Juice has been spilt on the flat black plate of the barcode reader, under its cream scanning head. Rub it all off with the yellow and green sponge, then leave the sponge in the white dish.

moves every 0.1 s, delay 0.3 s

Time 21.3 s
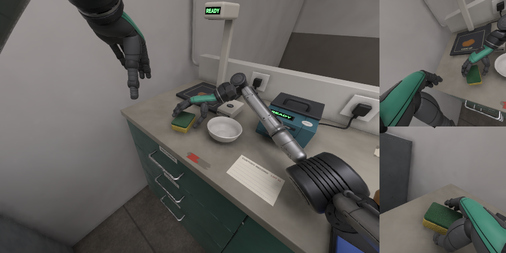C539 R501583361465590474411476537080t515523625i522616620m504620623r487618618l470609599e568567292 L472532332499600499505500400096t515512623i521394624m504394625r487393622l472396602e410536284

Rt496494500e516483502
Re515482502
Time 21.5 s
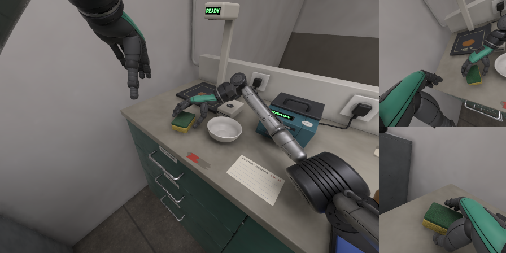C539 R501583361465590474410476537080t515523625i522616620m504620623r487618618l470609599e571564292 L472533332499600499505500400096t515512623i521394624m504394625r487393622l472396602e410536284

Rt496496500e514481502
Rt497497500e512481502
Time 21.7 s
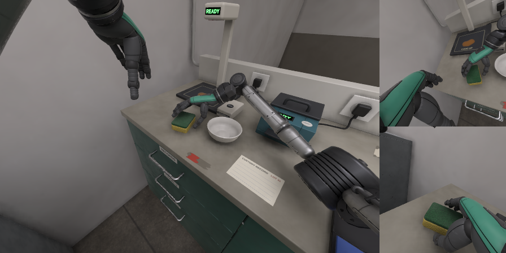C539 R500583361465590474410476537081t515522624i522616620m504620623r487618618l470609599e574561293 L472533332499600500505500400096t515512623i521394624m504394625r487393622l472396602e410536284

Rt497499500e510480502
Rt497500500e508480502
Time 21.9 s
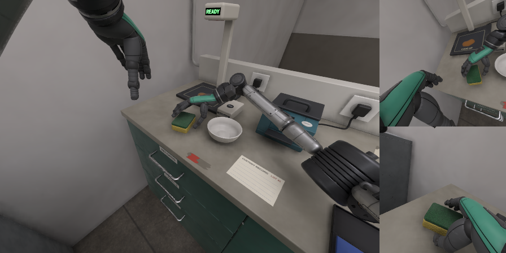C539 R500583361465590474410476537081t514522624i522616620m504620623r487618618l470609599e576557293 L472533332499600499505500400096t515512623i521394624m504394625r487393622l472396602e410536284

Rt498502500e507479502
Rt498503500e505481502
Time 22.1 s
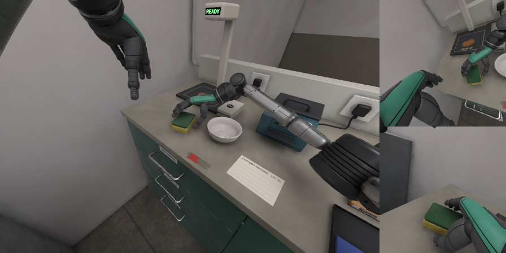C539 R500583361465590474410476537081t514522624i522616620m504620623r487618618l470609599e578553294 L472533332499600499505499400096t515512623i521394624m504394625r487393622l472396602e410536284

Rt498503500
hold
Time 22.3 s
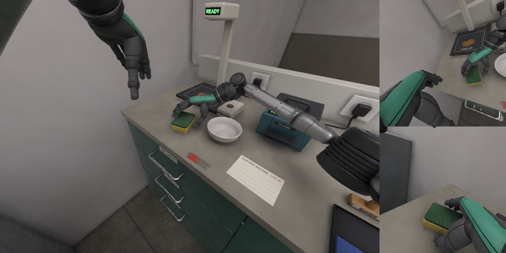C539 R500583361465590474410476537080t514523624i522616620m504620623r487618618l470609599e580548294 L472533332499600499505500400096t515512623i521394624m504394625r487393622l472396602e410536284

R500501500t497500500
Rt497498500
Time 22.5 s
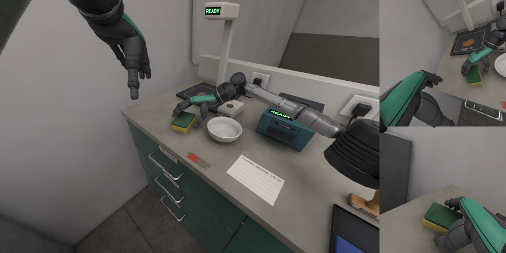C539 R501583361465590474410476537078t514525624i522616620m504620623r487618618l470609599e580545294 L472532332499600499505499400096t515512623i521394624m504394625r487393622l472396602e410536284

Rt497495500
Rt495497500i500496502m500495502r500496502l501498501
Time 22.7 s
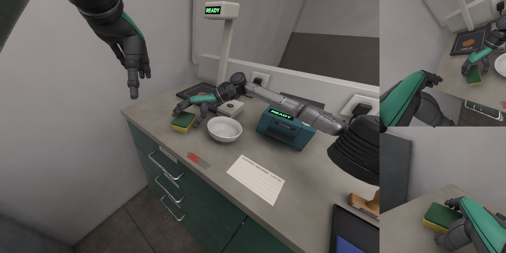C539 R501583361465590474410476537077t514526624i522616620m504620623r487618618l470609599e580545294 L472532332499600499505499400096t515512623i521394624m504394625r487393622l472396602e410536284

Rt490501499i499492504m500484504r501487504l502491506
Rt490514498m500483504r501487505l502490506
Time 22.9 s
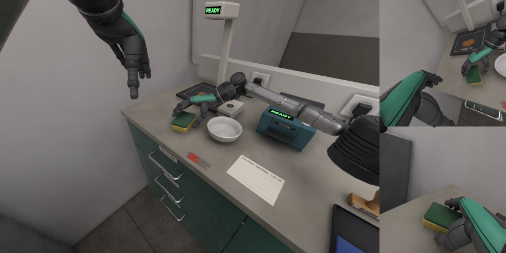C539 R501583361465590474410476537078t514525624i522616620m504620623r487618618l470609599e580545294 L472532332499600499505499400096t515512623i521394624m504394625r487393622l472396602e410536284

Rt492518498i500494502m500486502r500489503l502491505
R500502500i500495501m500490500r500492501
